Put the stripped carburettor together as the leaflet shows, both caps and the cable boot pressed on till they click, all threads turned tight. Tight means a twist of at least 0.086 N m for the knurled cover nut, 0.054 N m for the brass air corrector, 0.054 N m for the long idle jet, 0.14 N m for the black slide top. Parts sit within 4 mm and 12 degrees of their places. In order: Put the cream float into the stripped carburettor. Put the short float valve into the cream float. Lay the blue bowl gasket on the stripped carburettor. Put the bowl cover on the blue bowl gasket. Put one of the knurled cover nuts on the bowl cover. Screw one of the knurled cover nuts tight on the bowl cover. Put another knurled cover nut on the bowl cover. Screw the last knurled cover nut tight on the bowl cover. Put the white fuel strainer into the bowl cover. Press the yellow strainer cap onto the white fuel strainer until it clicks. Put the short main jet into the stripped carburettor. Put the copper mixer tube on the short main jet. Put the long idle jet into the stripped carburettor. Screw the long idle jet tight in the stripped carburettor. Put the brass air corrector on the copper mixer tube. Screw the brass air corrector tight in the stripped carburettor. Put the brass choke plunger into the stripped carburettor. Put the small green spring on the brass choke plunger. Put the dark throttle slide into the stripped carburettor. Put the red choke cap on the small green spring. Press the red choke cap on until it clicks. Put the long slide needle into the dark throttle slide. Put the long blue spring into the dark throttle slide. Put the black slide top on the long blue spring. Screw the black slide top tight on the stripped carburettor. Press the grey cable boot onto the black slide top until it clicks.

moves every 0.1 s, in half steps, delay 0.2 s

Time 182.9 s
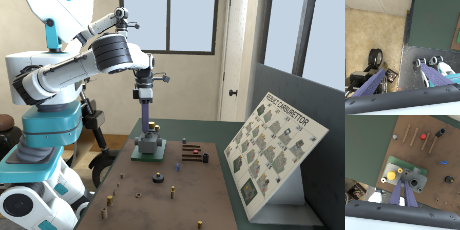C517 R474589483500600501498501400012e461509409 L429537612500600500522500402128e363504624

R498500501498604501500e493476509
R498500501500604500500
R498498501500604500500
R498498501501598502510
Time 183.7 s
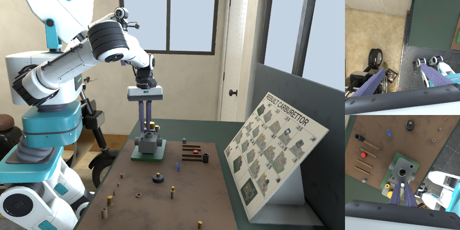C517 R473588483500600500404500474022e459502411 L429537612500600500522500402128e363504624

hold
hold
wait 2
R500500500500454500500e502504499
R500500500500410500500
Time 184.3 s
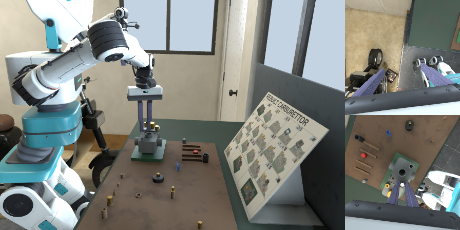C517 R473588483500600500404500473018e459502411 L429537612500600500522500402128e363504624

R500500500500398500500
R502500499500396500500
R500500500500394500500e507516495
R500500500500396500500
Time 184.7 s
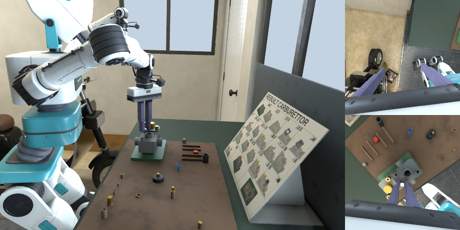C517 R473588483500600500439500421018e461507410 L429537612500600500522500402128e363504624

R500500500500396500500
R500502500500396500500
R500502500500396500500e505516496
R500500500500396500500
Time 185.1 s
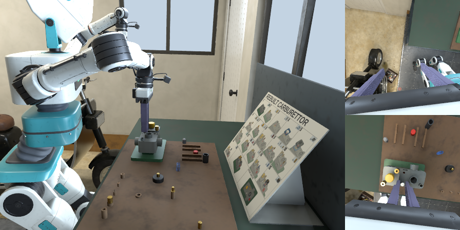C517 R473588483500600500515500401018e462511409 L429537612500600500522500402128e363504624

R500500500500394500500
R500500500500394500500e503512497
R500500500500396500500
R500500500500396500500
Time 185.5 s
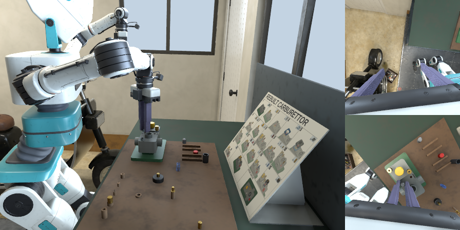C517 R473589483500600500582500443018e463514409 L429537612500600500522500402128e363504624

R500500500500396500500
R500500500500396500500e503512497
R500500500500396500500
R500500500500396500500
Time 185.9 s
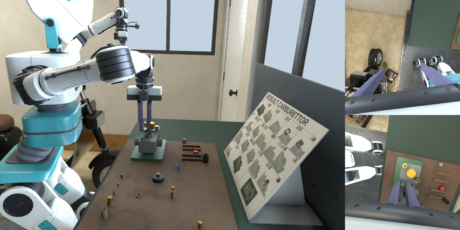C517 R474588483500600500598500520018e464517408 L429537612500600500522500402128e363504624

R500500500500396500500e502508499
R500500500500396500500
R500500500500394500500
R500500500500394500500
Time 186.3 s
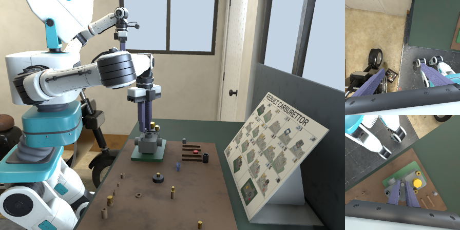C517 R474588483500600500554500584018e465520408 L429537612500600500522500402128e363504624

R500500500500396500500e502508499
R500500500498396501500
R500500500497396499500
R500502500500396500500
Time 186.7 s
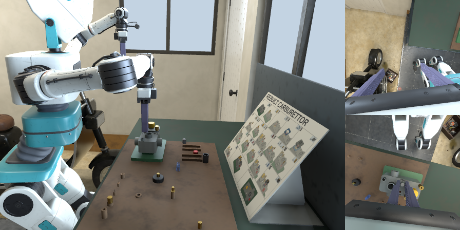C517 R474588483500600500476500597018e465523408 L429537612500600500522500402128e363504624

R500502500500396500500e501504502
R500500500500402500500
R500498500500440500500
R500500500500480500500
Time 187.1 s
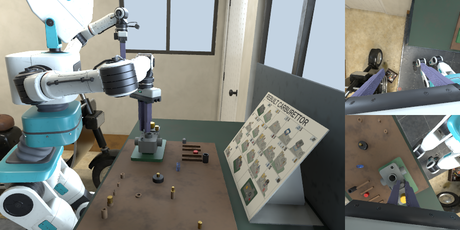C517 R474589483500600500414500550018e466524408 L429537612500600500522500402128e363504624

hold
R500500500500500500482
hold
hold
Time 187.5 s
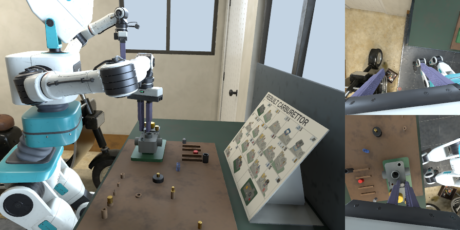C517 R473588483500600500406500534018e466525408 L429537612500600500522500402128e363504624

hold
hold
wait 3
R500500500500546500500
R500500500500590500500
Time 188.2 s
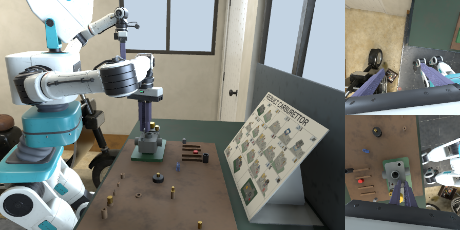C517 R473588483500600500406500534012e466525408 L429537612500600500522500402128e363504624

R500500500500604500500
R500500500500604500500e497486497
R500500500500604500500
R502500499500604500500
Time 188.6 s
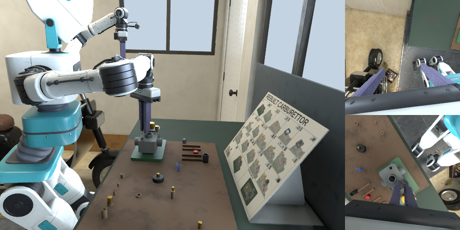C517 R473588483500600500446500584012e465523408 L429537612500600500522500402128e363504624

R502500499500604500500e496484501
R502500499500606500500
R502500499500606500500
R502500499500604500500
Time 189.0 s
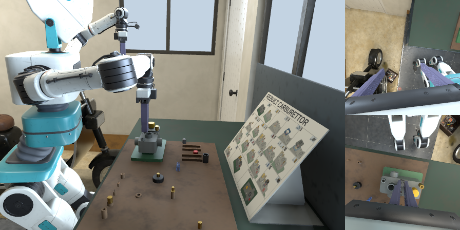C517 R473588483500600500523500597012e465520408 L429537612500600500522500402128e363504624

R502500499500604500500
R502500499500604500500e496484501
R501500497500604500500
R499500498500606500500
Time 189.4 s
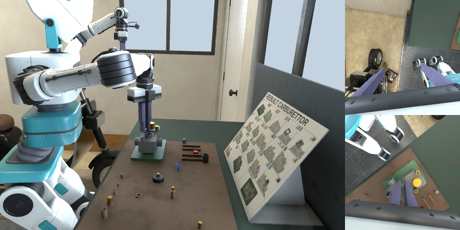C517 R473589483500600500586500551012e464518408 L429537612500600500522500402128e363504624

R499500498498606501500e495480504
R499500498498604501500
R499500498500604500500
R499498498500604500500
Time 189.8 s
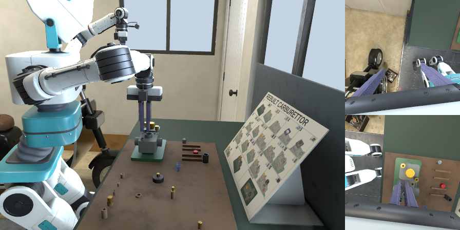C517 R474589483500600500596500472012e463514409 L429537612500600500522500402128e363504624

R499498498498604501500
R499498498498604501500e495480504
R499498498500606500500
R499498498500606500500
